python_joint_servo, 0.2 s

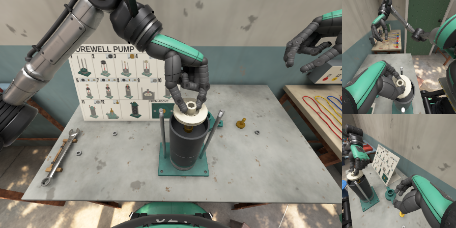R joints 40 62 4 104 110 -99 9, 403 -292 315, -30 45 -84, 82 57 0, 16, tips 16 31 124, 24 62 126, 6 63 125, -10 40 66, -21 39 60. L joints 73 32 -50 115 108 -81 18, 308 -40 280, -53 -16 -84, -30 96 1, 7, tips 16 -32 124, 15 -63 125, 7 -45 63, -10 -43 56, -22 -42 51. Torso joints 267. Base. Head 0 45. Camera 124 0 475, 63 0 -77, 0 -100 0
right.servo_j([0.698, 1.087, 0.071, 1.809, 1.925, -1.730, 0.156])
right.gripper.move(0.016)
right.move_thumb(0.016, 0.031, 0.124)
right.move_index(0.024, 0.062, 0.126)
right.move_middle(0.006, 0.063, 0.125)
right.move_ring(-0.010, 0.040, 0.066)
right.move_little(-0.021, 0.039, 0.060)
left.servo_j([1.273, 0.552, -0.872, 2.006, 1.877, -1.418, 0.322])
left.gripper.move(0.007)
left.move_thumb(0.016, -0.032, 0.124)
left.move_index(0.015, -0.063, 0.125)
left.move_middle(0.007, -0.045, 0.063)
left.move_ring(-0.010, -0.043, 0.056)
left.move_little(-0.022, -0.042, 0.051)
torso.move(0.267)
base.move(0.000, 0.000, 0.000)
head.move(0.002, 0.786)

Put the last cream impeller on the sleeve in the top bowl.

right.move_thumb(0.015, 0.032, 0.124)
right.move_index(0.024, 0.063, 0.125)
left.servo_j([1.265, 0.554, -0.875, 2.017, 1.873, -1.413, 0.321])
left.gripper.move(0.000)
left.move_thumb(0.016, -0.041, 0.122)
left.move_index(0.016, -0.054, 0.123)
left.move_ring(-0.011, -0.043, 0.056)
head.move(0.001, 0.784)
